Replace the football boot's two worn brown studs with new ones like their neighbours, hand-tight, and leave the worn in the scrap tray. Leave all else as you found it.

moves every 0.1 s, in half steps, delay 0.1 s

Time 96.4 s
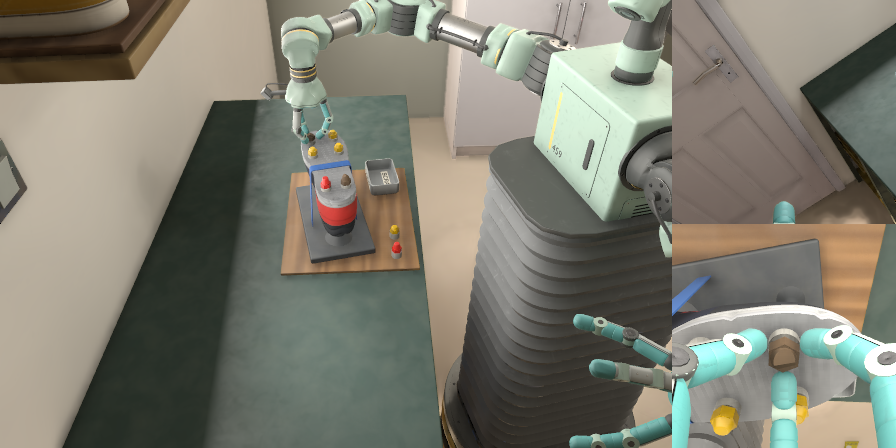C540 R471674538500600500558500582026t500479646i518510646m482510646e532616575 L561636337404507527527502596142t500582647i571459647m429459647e642691349

R501498501500640500500
R501498501500640500500
R501498501500642500500e493526496
R501498501500642500500
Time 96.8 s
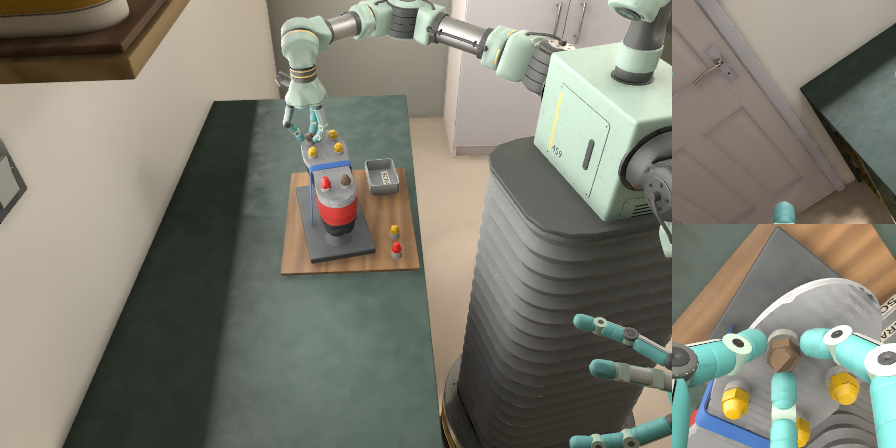C540 R471674538500600500598500517026t500479646i518510646m482510646e531619576 L561636337404507527527502596142t500582647i571459647m429459647e642691349

R503498500500642500500
R504498501500640500500
R504498501500640500500
R503498503500640500500
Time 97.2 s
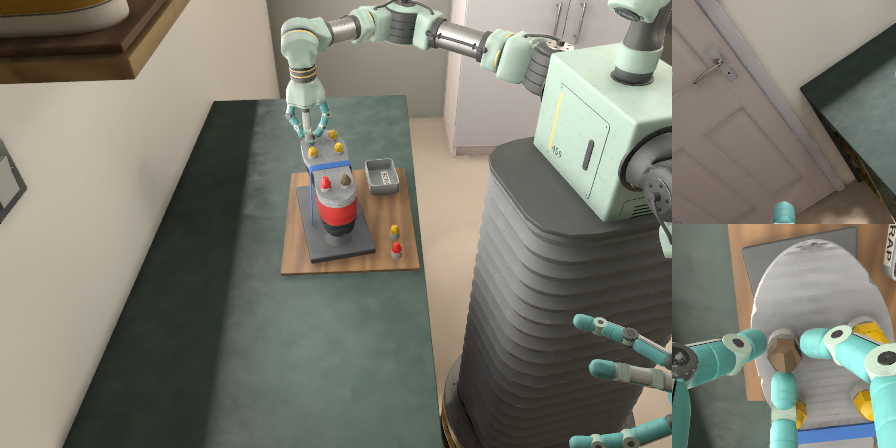C540 R471674538500600500582500442026t500479646i518510646m482510646e531622576 L561636337404507527527502596142t500582647i571459647m429459647e642691349

R501498501500640500500
R501498501500640500500
R503498500500640500500
R501498501500642500500
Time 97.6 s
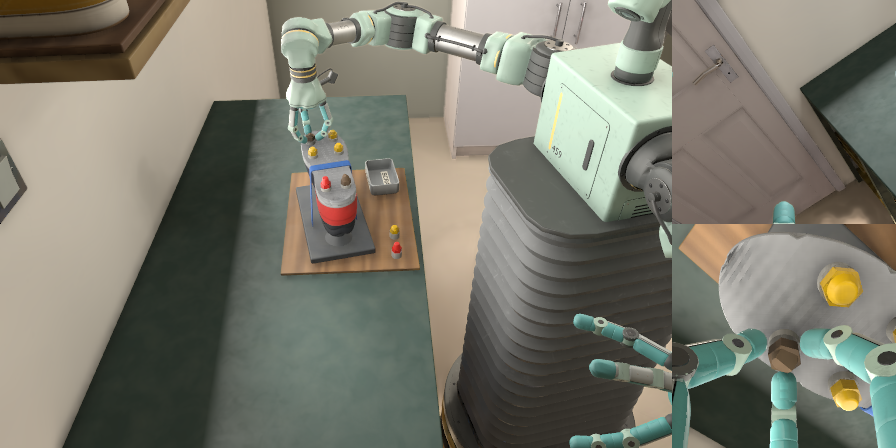C540 R471674538500600500527500404026t500479646i518510646m482510646e530625576 L561636337404507527527502596142t500582647i571459647m429459647e642691349

R501498501500642500500
R501498501500634500500
R503498500500596500500
R503498500500554500500
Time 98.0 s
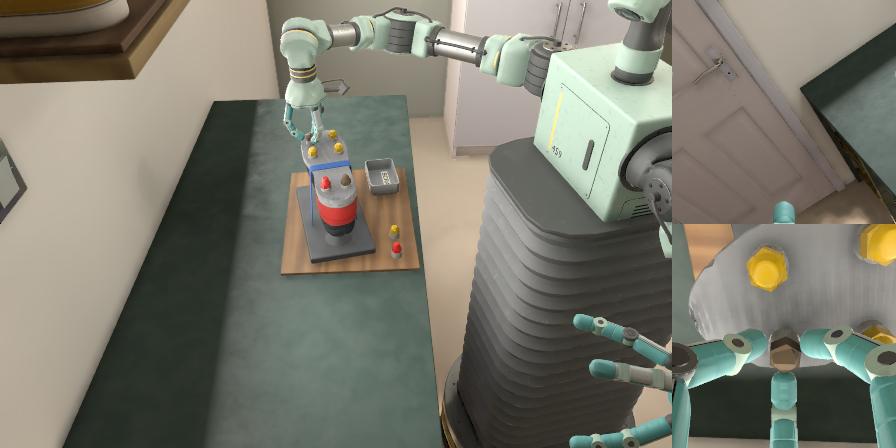C540 R471674538500600500443500418026t500479646i518510646m482510646e530629575 L561636337404507527527502596142t500582647i571459647m429459647e642691349

hold
hold
hold
hold
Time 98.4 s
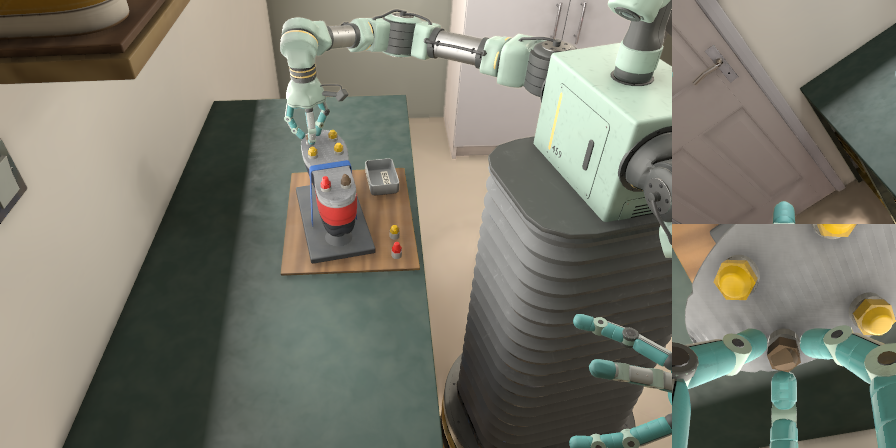C540 R471674538500600500425500433026t500479646i518510646m482510646e530630575 L561636337404507527527502596142t500582647i571459647m429459647e642691349

Rt500504500i496498500m504498500
R503498503500498500500
Rt500504500i496498500
R503498503500492500500t500504500i496498500m504498500
R501498501500468500500t500505500i499500500m501499500
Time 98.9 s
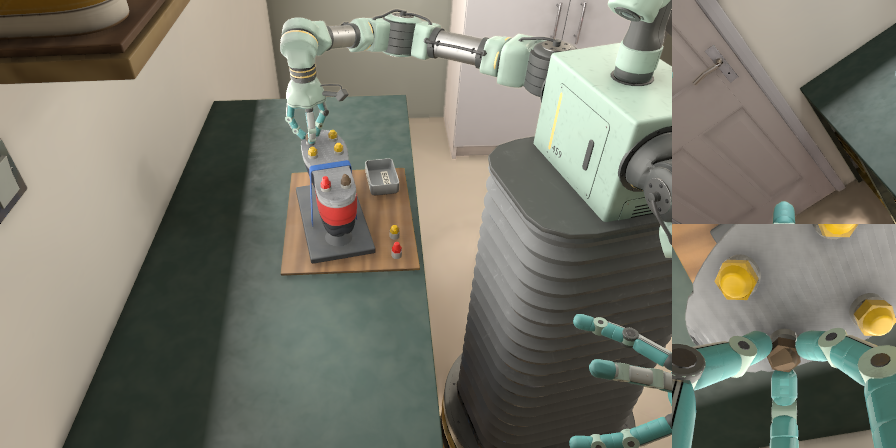C540 R471674538500600500426500433019t500482646i515509647m485509646e530630575 L561636337404507527527502596142t500582647i571459647m429459647e642691349

R501498501500438500500t500503499i495497498m504497498
R503498500500404500500t500507496i490494494m510494494
R503498500499378501500t500510494i485491491m515491491
R504498501500362500500m513492493
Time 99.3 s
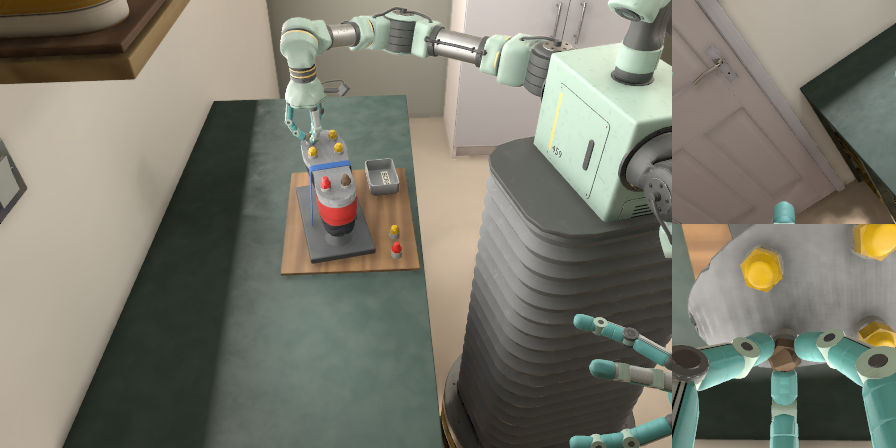C540 R471674538500600500454500411016t500484646i514508646m486508646e530628575 L561636337404507527527502596142t500582647i571459647m429459647e642691349

R503496503500354500500
R503496503500352500500
R501496501500352500500
R501498501500352500500i486493493
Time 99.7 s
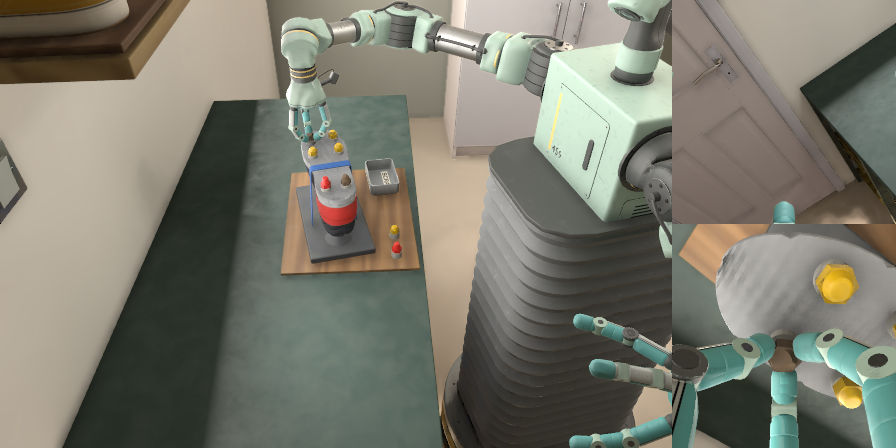C540 R471674538500600500532500405015t500485646i514507646m487508646e530625576 L561636337404507527527502596142t500582647i571459647m429459647e642691349

R501498501500352500500
R501498501500352500500
R503496500500352500500
R501496501500352500500
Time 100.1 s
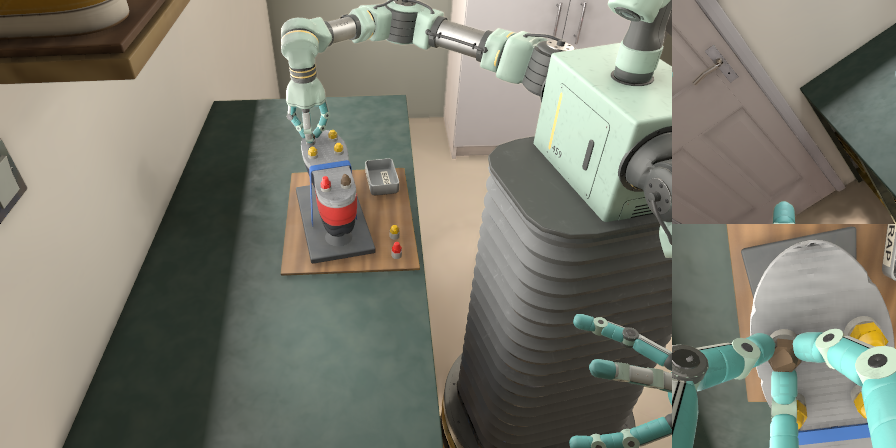C540 R471674538500600500591500459015t500485646i514508646m487508646e531621576 L561636337404507527527502596142t500582647i571459647m429459647e642691349

R504496501500350500500
R503498503500350500500
R504498501499350499500
R501498501499352499500
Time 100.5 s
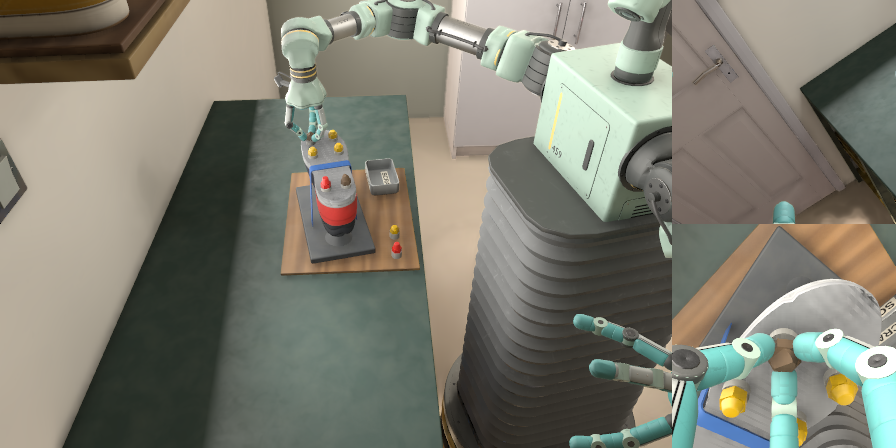C540 R471674538500600501592500540015t500485646i513508646m487508646e531618576 L561636337404507527527502596142t500582647i571459647m429459647e642691349

R501496501500352500500
R501496501499352501500
R501494501499352501500
R504496501500352500500
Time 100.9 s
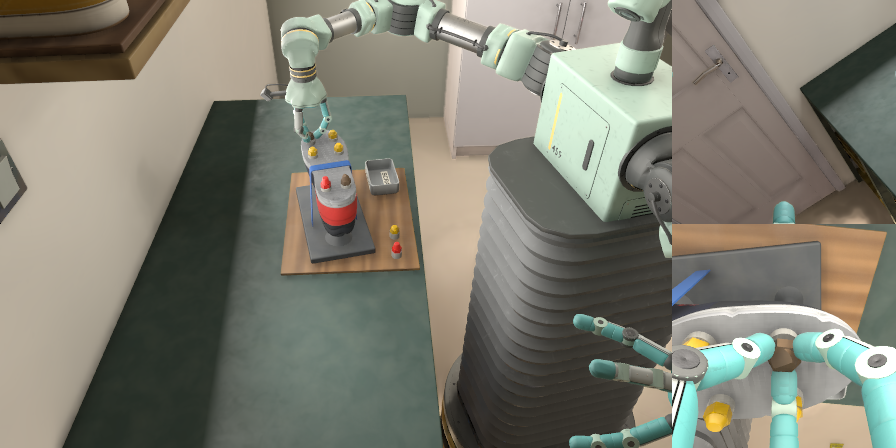C540 R471673538500600500533500594015t500485646i513508646m487508646e532616575 L561636337404507527527502596142t500582647i571459647m429459647e642691349

R501494501500352500500
R503494500500352500500
R501494501500352500500
R501494501500350500500
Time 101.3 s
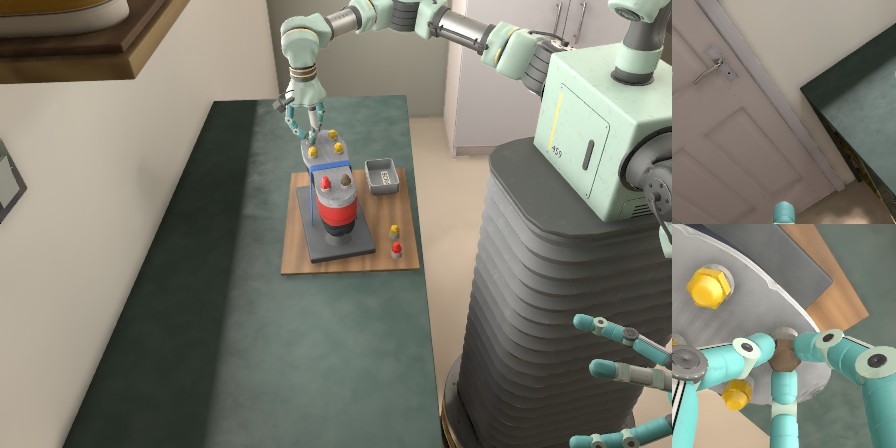C540 R471673538500600500453500588015t500485646i513508646m487508646e532613575 L561636337404507527527502596142t500582647i571459647m429459647e642691349

R503496503500358500500
R503496503500396500500
hold
hold
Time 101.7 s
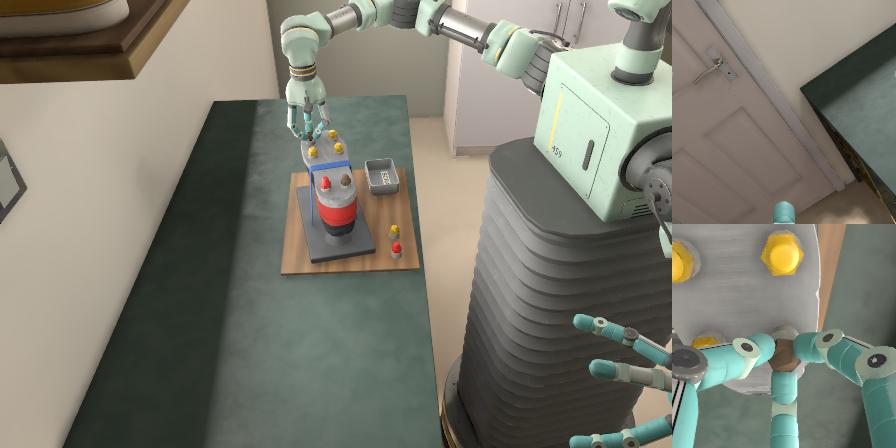C540 R471672538500600500407500536015t500485646i513508646m487508646e532611574 L561636337404507527527502596142t500582647i571459647m429459647e642691349

R503498500
hold
hold
R501482501
R504466501
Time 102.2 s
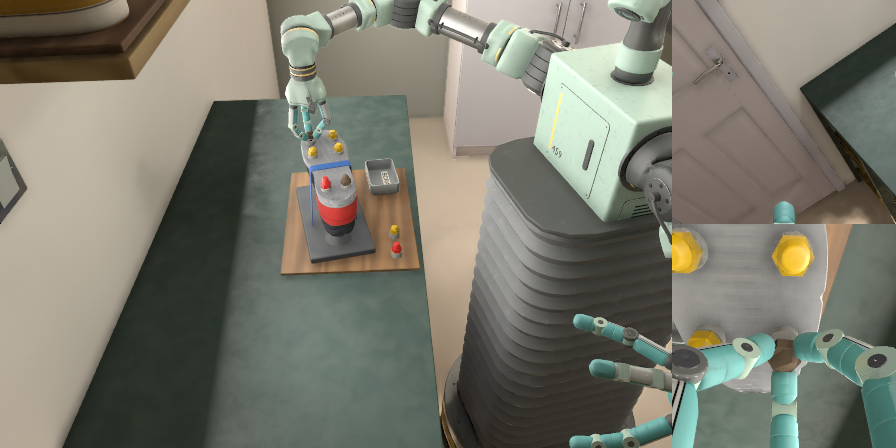C540 R471672538500600500405500531015t500485646i513508646m487508646e532611574 L561636337404507527527502596142t500582647i571459647m429459647e642691349

R510442504
R523428505500504500500
R552430512500512500500
R585446522500518500500i486494492m513494493
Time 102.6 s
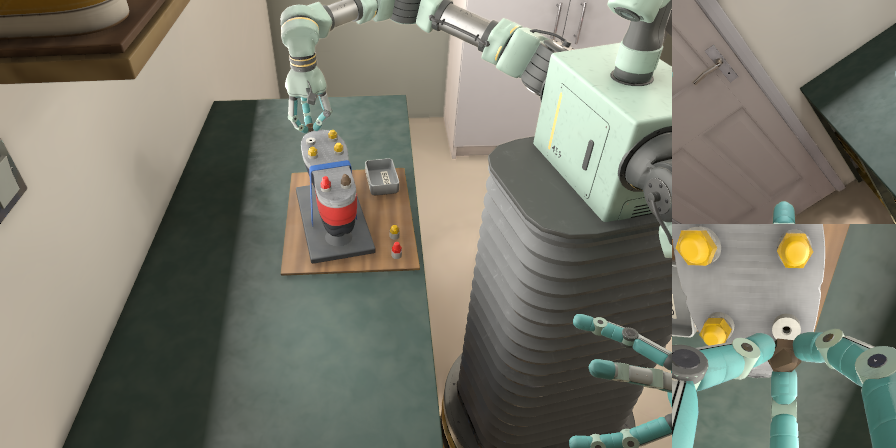C540 R472666538500600500405500532015t500485646i513508646m487508646e534607574 L561636337404507527527502596142t500582647i571459647m429459647e642691349

R613468530500524500500
R628488533500528500500
R633504533499530499500
R632518531499532499500
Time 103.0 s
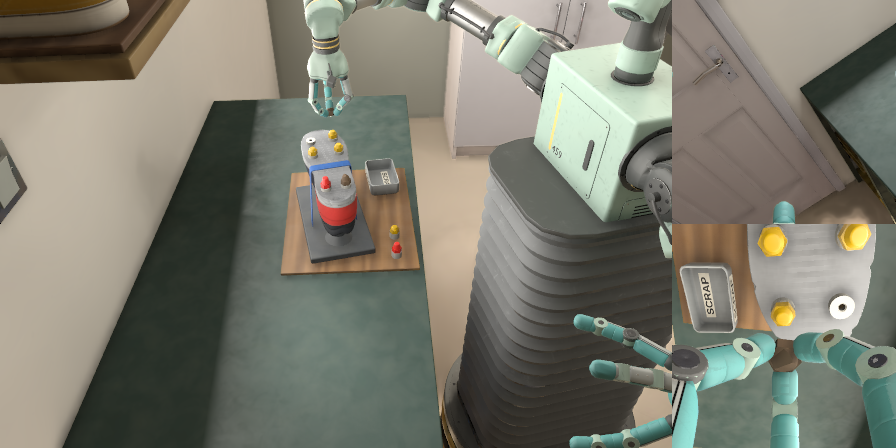C540 R485659541499600500409499541015t500485646i513508646m487508646e544605585 L561636337404507527527502596142t500582647i571459647m429459647e642691349

R625538530499532499500
R616560527500532497500
R596586522501530499500
R575606518501526499500
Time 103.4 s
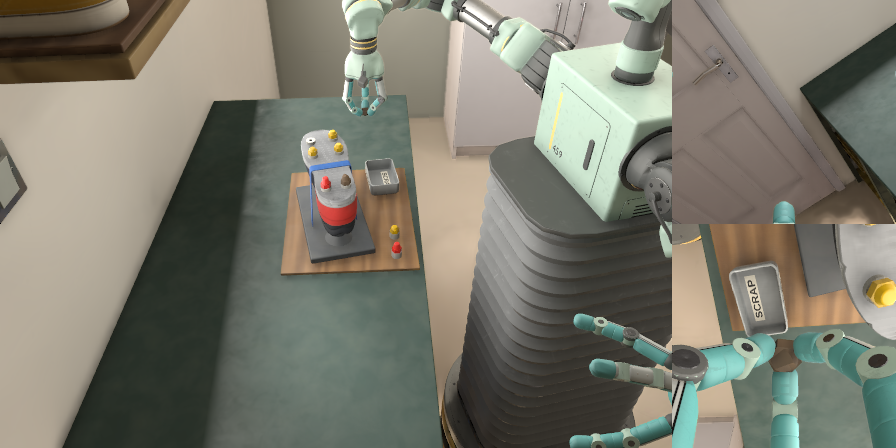C540 R508664547499600500419500558015t500485646i513508646m487508646e556612598 L561636337404507527527502596142t500582647i571459647m429459647e642691349

R551620511500522500500
R531626508499520499500
R518626504499516499500
R509620503500514500500
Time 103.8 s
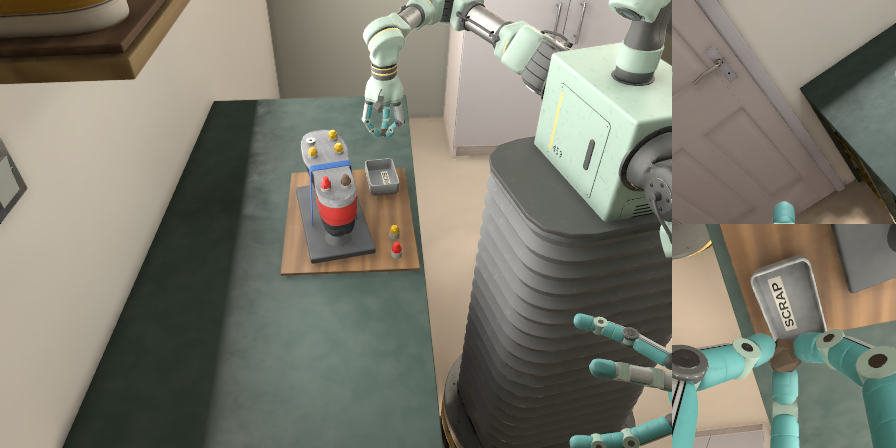C540 R518683549500600500427500569015t500485646i513508646m487508646e562622603 L561636337404507527527502596142t500582647i571459647m429459647e642691349

R506602500499510501500
R504582501499508501500
R503552500499506501500
hold
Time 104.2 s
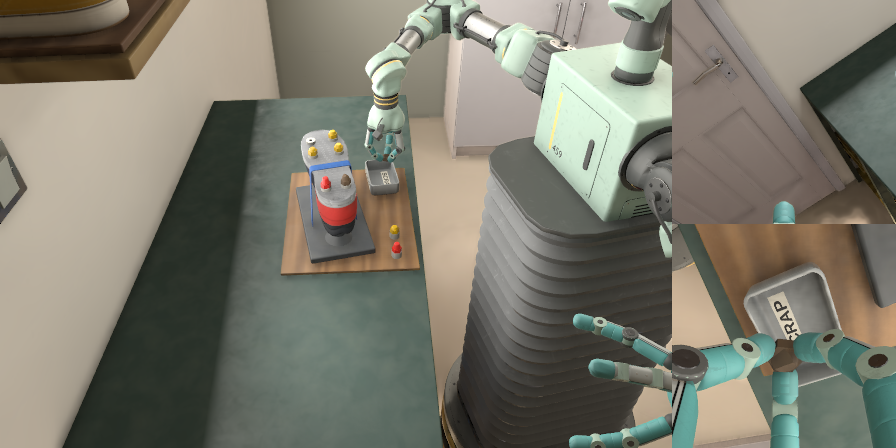C540 R519701549500600500432500573015t500485646i513508646m487508646e561628603 L561636337404507527527502596142t500582647i571459647m429459647e642691349

hold
hold
hold
R503514503
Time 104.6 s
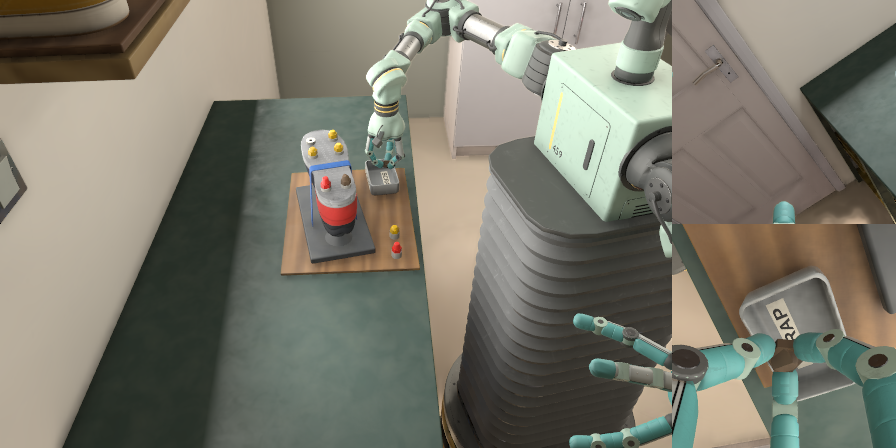C540 R519704549500600500433500575015t500485646i513508646m487508646e561629603 L561636337404507527527502596142t500582647i571459647m429459647e642691349

R503534506
R503558506
R503570506
R503566503
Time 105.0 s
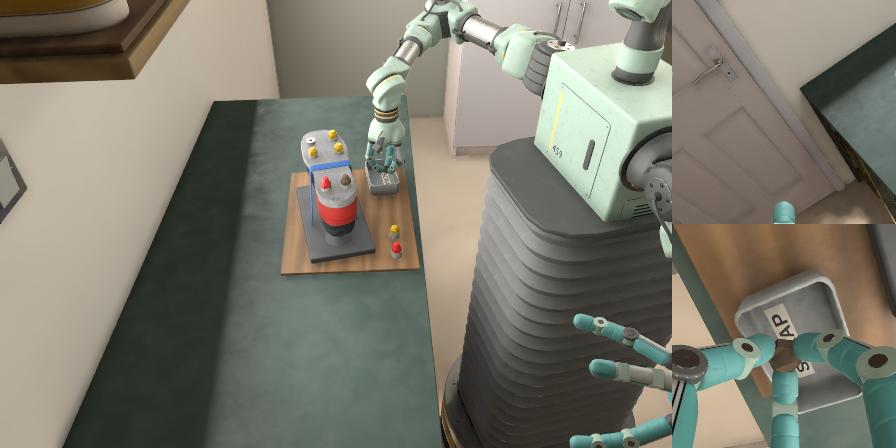C540 R519710549500600500433500574015t500485646i513508646m487508646e560630603 L561636337404507527527502596142t500582647i571459647m429459647e642691349

R503554503
R503534500
hold
hold
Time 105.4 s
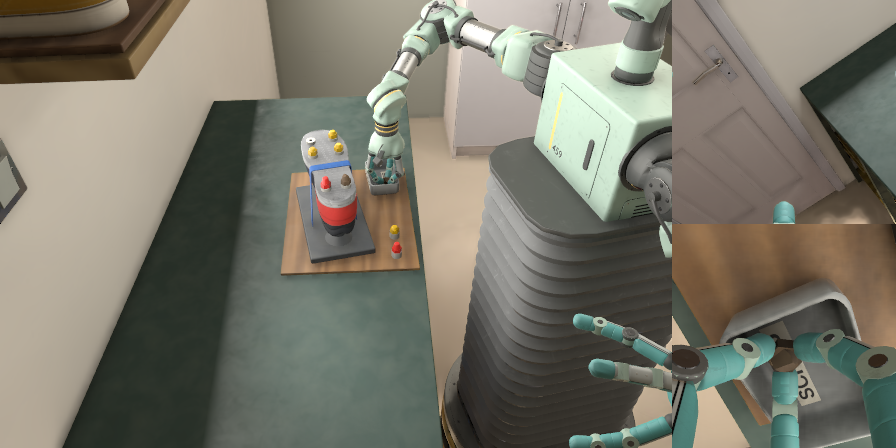C540 R519719550500600500433500574015t500485646i513508646m487508646e558633602 L561636337404507527527502596142t500582647i571459647m429459647e642691349

hold
Rt500508496m512492493
hold
Rt500504498i492497497m506496497
Rt500501500i500500501m500501500
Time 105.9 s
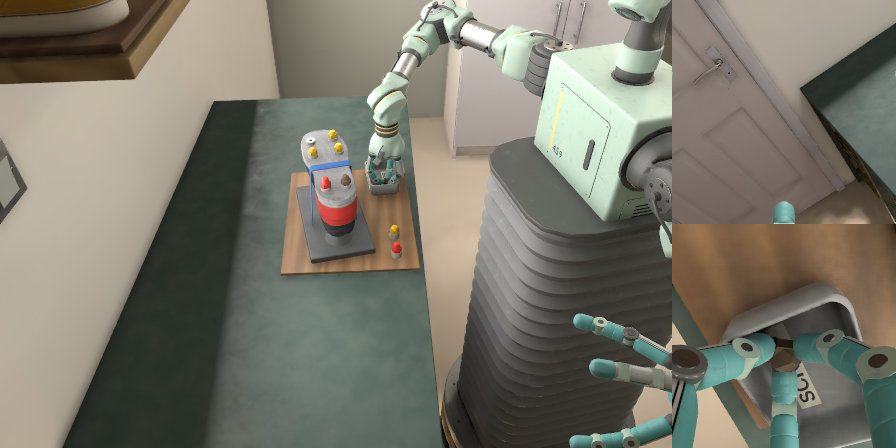C540 R519719550500600500433500574015t500484646i513508646m487508646e558634602 L561636337404507527527502596142t500582647i571459647m429459647e642691349

Rt500499500i501501500m499501500
Rt500498500i502501500m498502500
hold
hold
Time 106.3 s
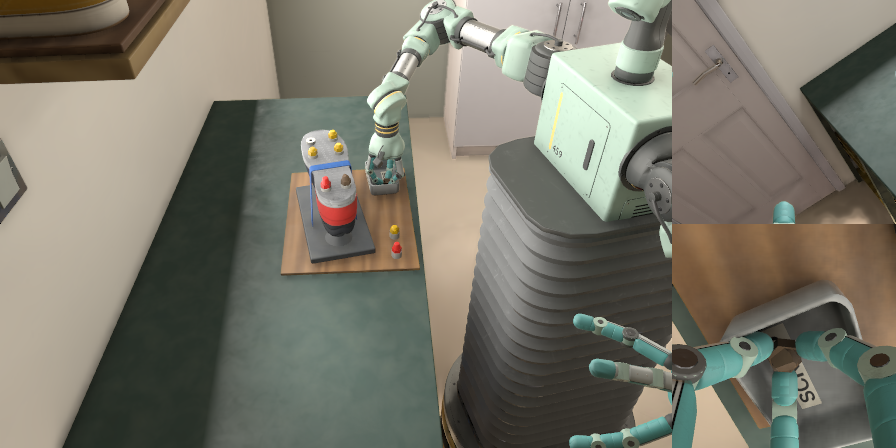C540 R519719550500600500433500574019t500483646i515509647m485509646e558634602 L561636337404507527527502596142t500582647i571459647m429459647e642691349

Rt500499500
Ri501501500
R501496501t500499500m499500500
Rt500499500i501501500
R501488501t500499500m499500500
R501476501t500499500i501500500m499500500
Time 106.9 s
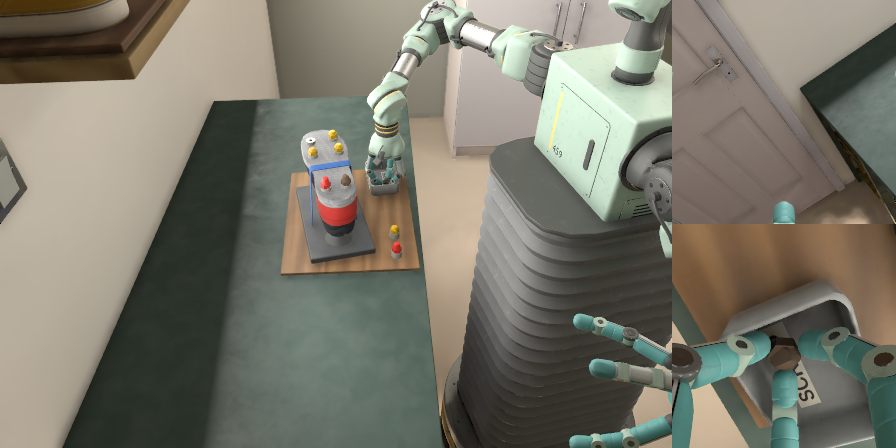C540 R519719550500600500433500574022t500481646i517510647m484510646e558633602 L561636337404507527527502596142t500582647i571459647m429459647e642691349

R501456499t500499501i501500500e503480503 Le499498499
R501436499
R503424483500498500500
R504418459501492499500
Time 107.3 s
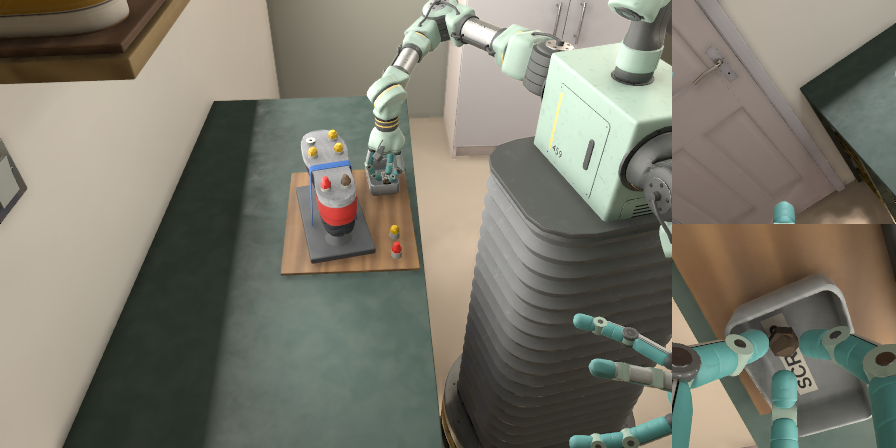C540 R519714550500600500433500574024t500480647i517510647m483510646e559631602 L561636338404507527527502596142t500582647i571459647m429459647e642691349

R503432428501486499500
R503456400500482500500
R506480383500478500500
R507494373500478500500
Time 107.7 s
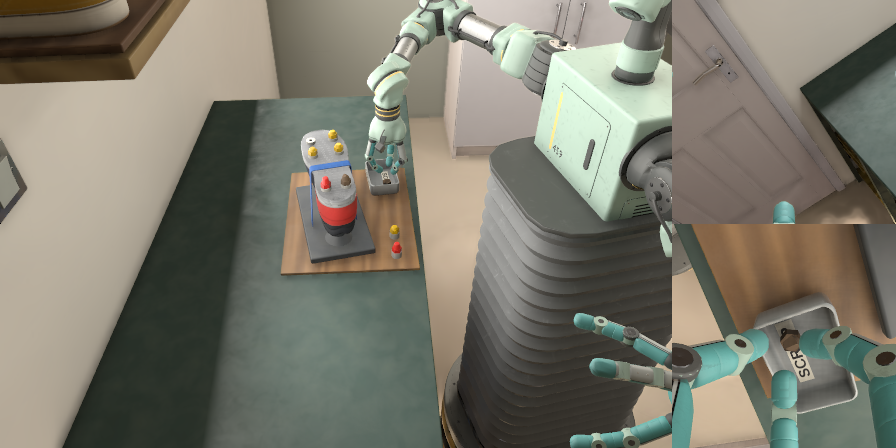C540 R519703540500600500429500570024t500480647i518510647m483510646e554627599 L562636338404507527527502596142t500582647i571459647m429459647e642691349

R507500370500476500500
R507502370499476499500
R507506375499476499500
R506510383497478500500e421498395
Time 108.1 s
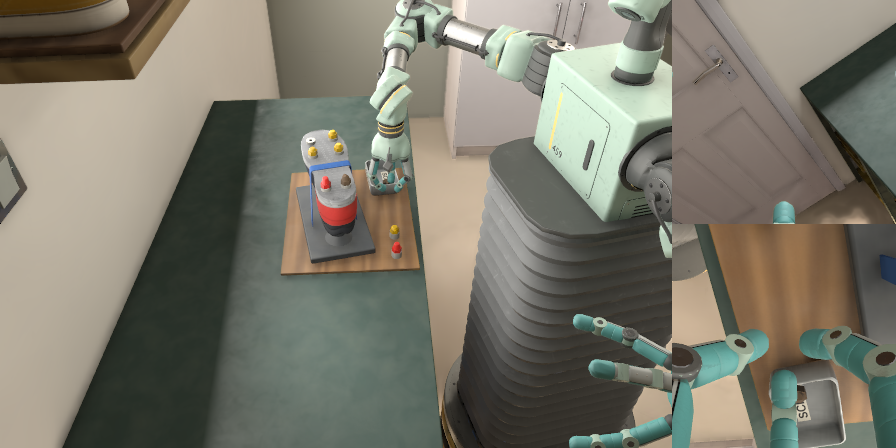C540 R520702520500600501420500561024t500480647i518510647m483510646e538625585 L561636337404507527527502596142t500582647i571459647m429459647e642691349

R506520402499482501500e437506410
R505532429499488501500
R505534458
hold
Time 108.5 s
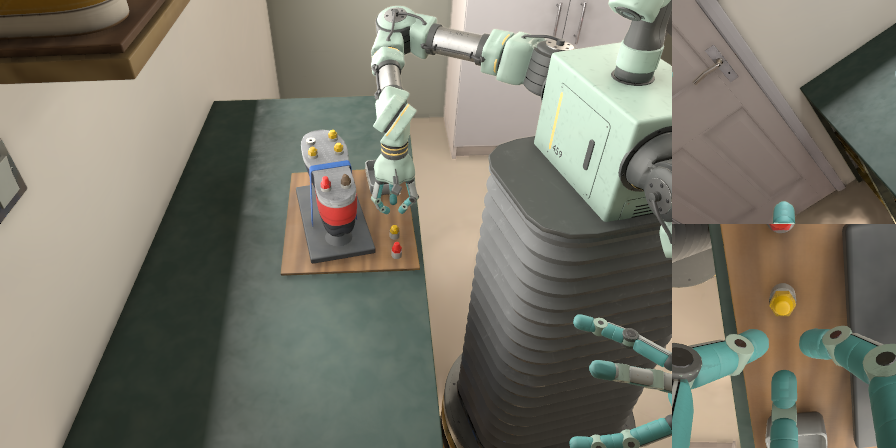C540 R520705502500600501414500552024t500480647i518510647m483510646e526626569 L561636337404507527527502596142t500582647i571459647m429459647e642691349

hold
hold
hold
R501498501500498500500
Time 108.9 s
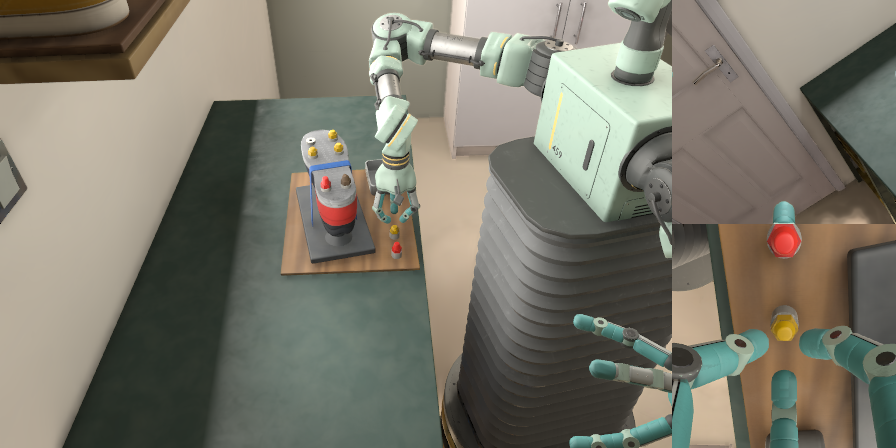C540 R520708500500600500414500551024t500480647i518510647m483510646e525628566 L561636337404507527527502596142t500582647i571459647m429459647e642691349

hold
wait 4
R501498504
hold
hold
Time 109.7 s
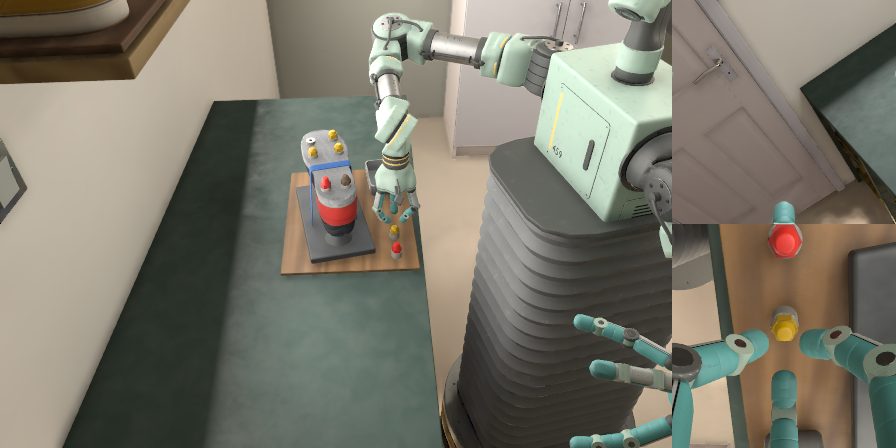C540 R520708500500600500413500550024t500480647i518510647m483510646e524628566 L561636337404507527527502596142t500582647i571459647m429459647e642691349

R501512504500502500500t500497500i502501500m497501501
R501526504
R501540504
R500546503499502501500i501501500m499501500
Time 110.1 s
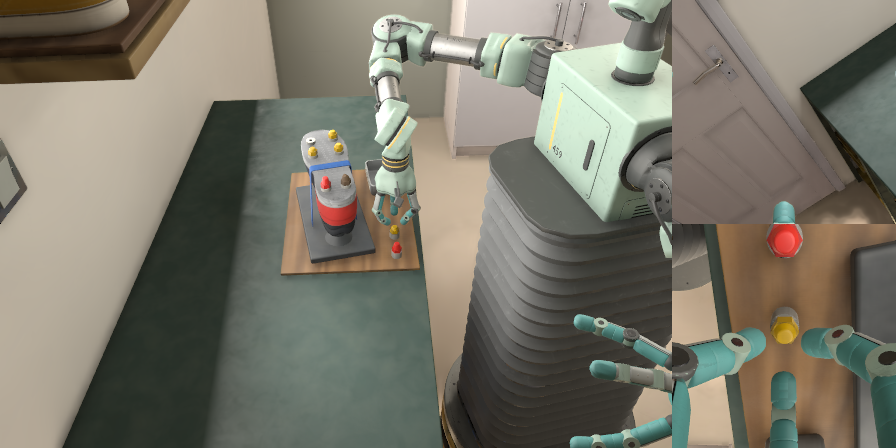C540 R520710500500600500414500551028t500478647i519511647m481511647e525629566 L561636337404507527527502596142t500582647i571459647m429459647e642691349

R501544504
R501536504
R503522503
hold
